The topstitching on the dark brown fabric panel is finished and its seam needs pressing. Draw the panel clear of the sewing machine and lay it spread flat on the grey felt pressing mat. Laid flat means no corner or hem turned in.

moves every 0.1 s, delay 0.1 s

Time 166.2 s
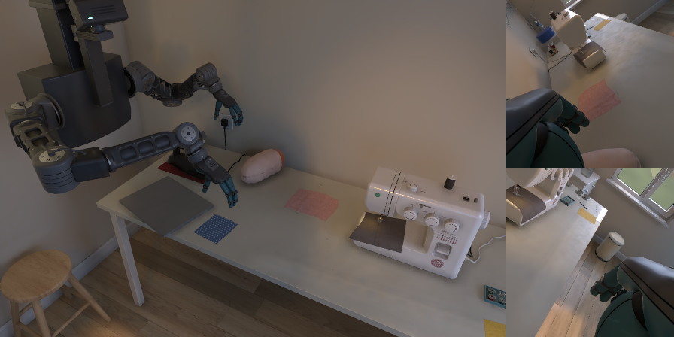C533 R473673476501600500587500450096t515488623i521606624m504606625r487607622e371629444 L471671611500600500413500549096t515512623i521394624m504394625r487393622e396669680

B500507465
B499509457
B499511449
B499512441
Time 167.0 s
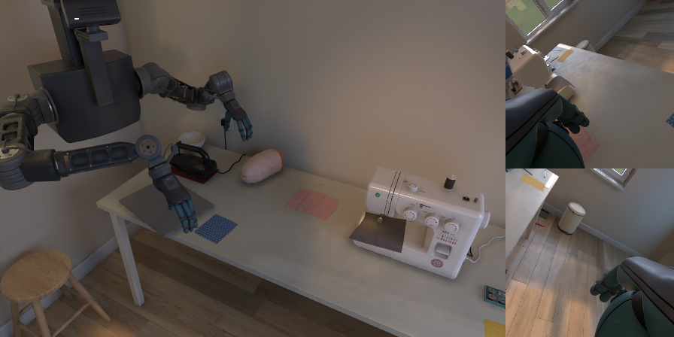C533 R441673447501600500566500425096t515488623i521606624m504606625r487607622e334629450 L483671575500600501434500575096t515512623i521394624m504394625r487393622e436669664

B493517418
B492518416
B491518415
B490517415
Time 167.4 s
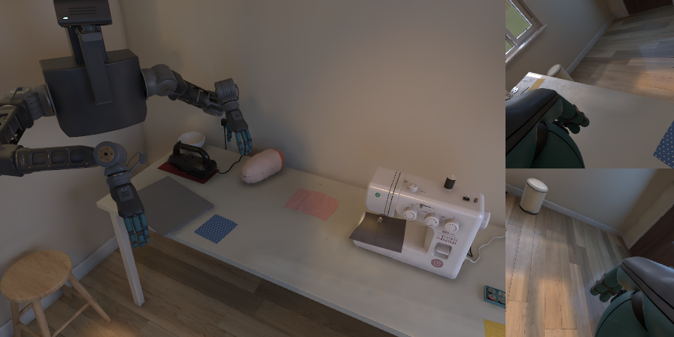C533 R415673436501600500548500412096t515488623i521606624m504606625r487607622e314629460 L483671552500600501451500587096t515512623i521394624m504394625r487393622e453669651

B489516416
B489515418
B488513420
B488511424
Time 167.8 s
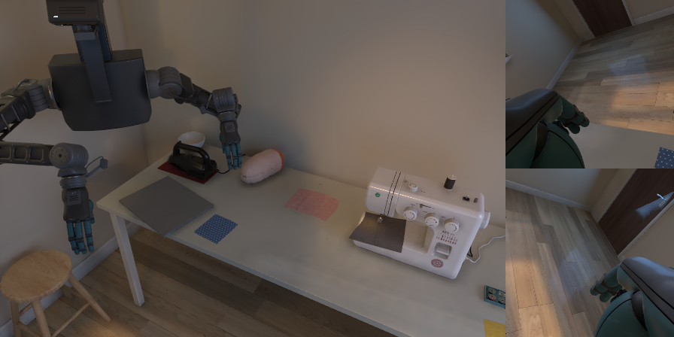C533 R378673431501600500523500403096t515488623i521606624m504606625r487607622e284629484 L475671525500600500477500597096t515512623i521394624m504394625r487393622e475669625

B489510429
B489509435
B489508441
B491506448
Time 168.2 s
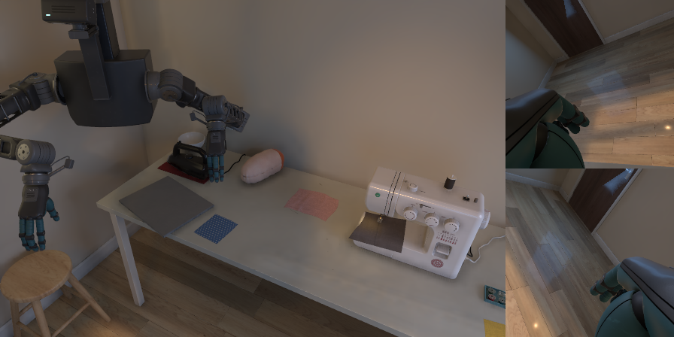C533 R350673435501600500503500400096t515488623i521606624m504606625r487607622e268629505 L463671508500600500496500600096t515512623i521394624m504394625r487393622e482669607

B492504456
B494503464
B495503472
B497502481
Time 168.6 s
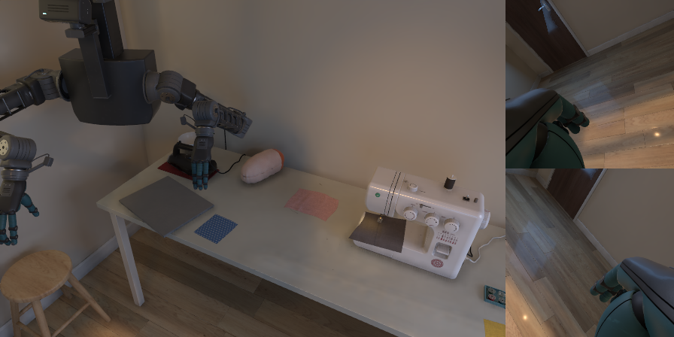C533 R333673439501600500492500400096t515488623i521606624m504606625r487607622e260629518 L454671499500600500507500600096t515512623i521394624m504394625r487393622e484669595

B498501490
hold
hold
hold
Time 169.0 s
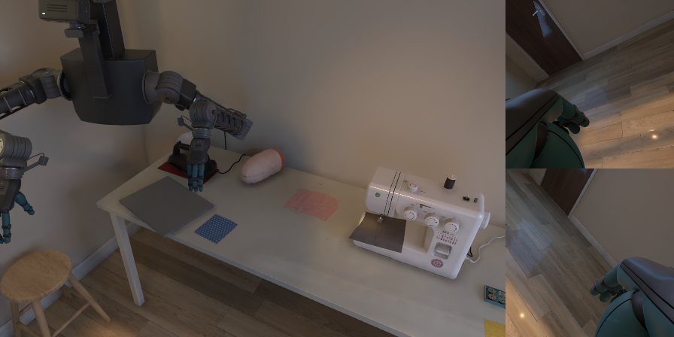C533 R331673440501600500491500400096t515488623i521606624m504606625r487607622e259629520 L453671498500600500509500600096t515512623i521394624m504394625r487393622e485669594

hold
hold
L509501499500499501500t500494501i500506501m500507500r500507500
L519502497500498501500t500489501i500512501m500512500r500512500
L531504495501497501500t500489501i500514501m500512500r500512500
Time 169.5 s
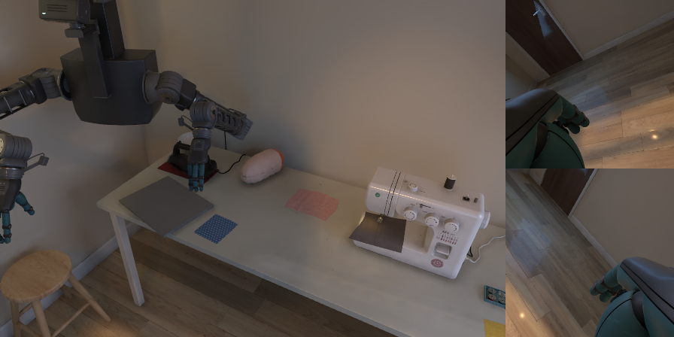C533 R331673440501600500491500400096t515488623i521606624m504606625r487607622e259629520 L455671498499600500508500600096t515509624i521398625m504397625r488397622e484670594

L541504494501496502500t500487500i500512500m500512500r500512500
L549506493501494502500t500488500i500511500m500512500r500512500
L553507493500493501500t500488500i500511500m500512500r500512500
L554507493500493501500t500487500i500511500m500512500r500512500
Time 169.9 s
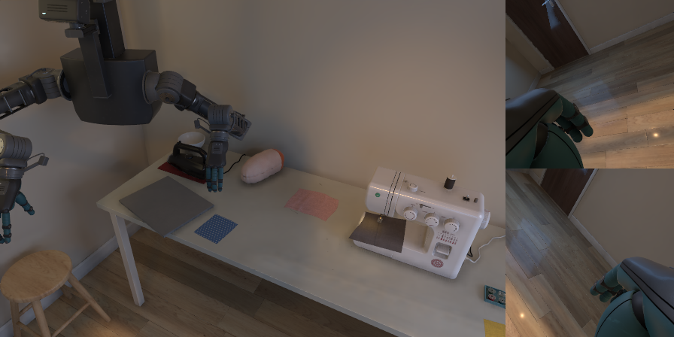C533 R331673440501600500491500400096t515488623i521606624m504606625r487607622e259629520 L473673495497600501501499600065t515493624i521414626m504413625r488413622e483671596

L555507494500494500500t500496500i500501500m500501500r500506500
L555508494500493499500t501483498i500508499m500504499r500505500
L554509495500493499500t500497500i500504500m500504500r500504500e505493498
L554509495500492498500t500497500m500505500r500503500
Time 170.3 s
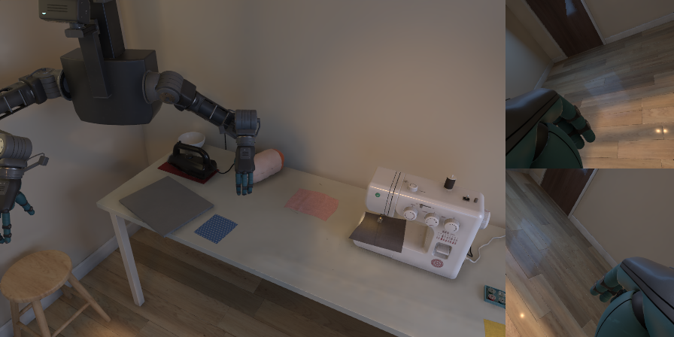C533 R331673440501600500491500400096t515488623i521606624m504606625r487607622e259628520 L496677493496600501491499600044t516480624i521423625m504420625r488422622e484670594

L554510496499492497500t499501500i500501500m500500501
L553510497498492495500t500502500m500502500
L553511498498491494500
L553512499498491493500
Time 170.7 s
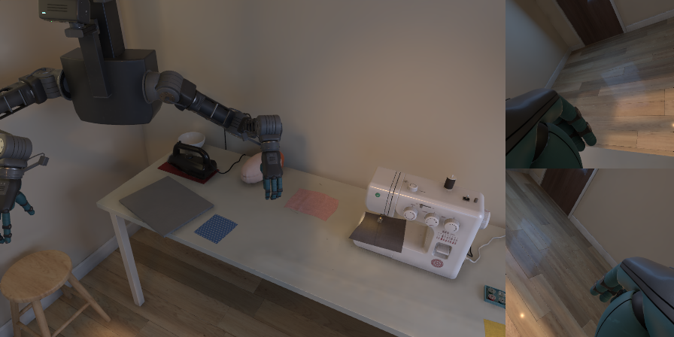C533 R331673440501600500491500400096t515488623i521606624m504606625r487607622e259628520 L518681491500600499480501598041t515480624i521426625m504423625r488424622e486668592

L552514499497491492500
L551515501495490490500e500500500
L550516503494489488500e498503503
L546517505493489487500
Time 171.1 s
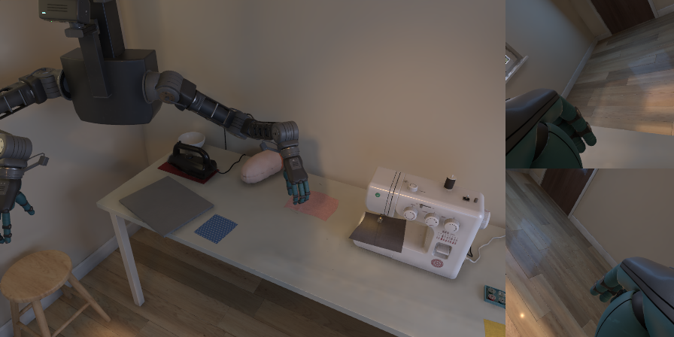C533 R331673440501600500491500400096t515488623i521606624m504606625r487607622e259628520 L541687491512599495467509594041t515482624i521425625m504425625r488424622e486668591

L540517505493489486500
L533517506492490485500
L528516507491490484500
L524517508491491484500
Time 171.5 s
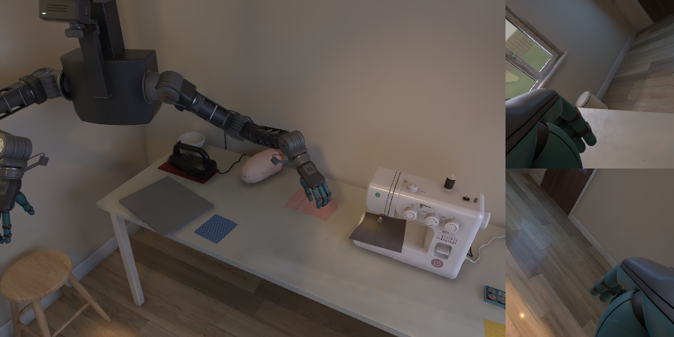C533 R331673440501600500491500400096t515488623i521606624m504606625r487607622e259628520 L558693494532594488457526586041t515482624i521425625m504425625r488424622e481674593

L520516508491491485500
L516515509490492485500
L512514509490492485500
L509514509491493486500
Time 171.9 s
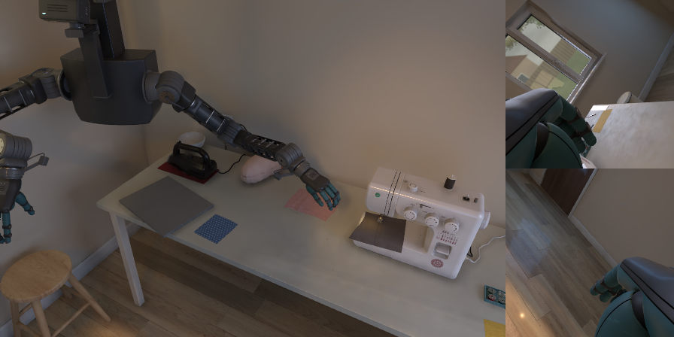C533 R331673440501600500491500400096t515488623i521606624m504606625r487607622e259628520 L567699498554583482454546576041t515482624i521425625m504425625r488424622e472684593

L507512507492494488500
L505508506494496491500
L502506504495497493500
hold
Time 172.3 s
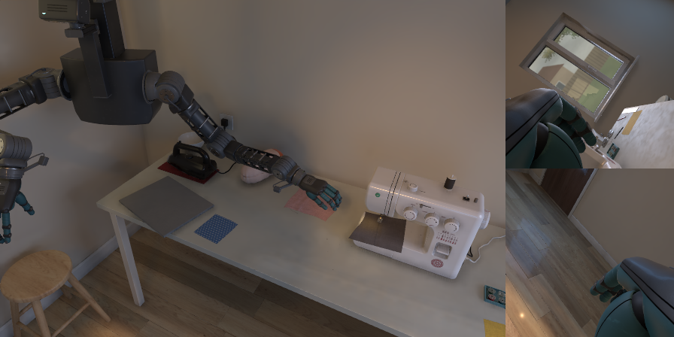C533 R331673440501600500491500400096t515488623i521606624m504606625r487607622e259628520 L570703501567571479457560567041t515482624i521425625m504425625r488424622e462691589

hold
L501499500
hold
hold
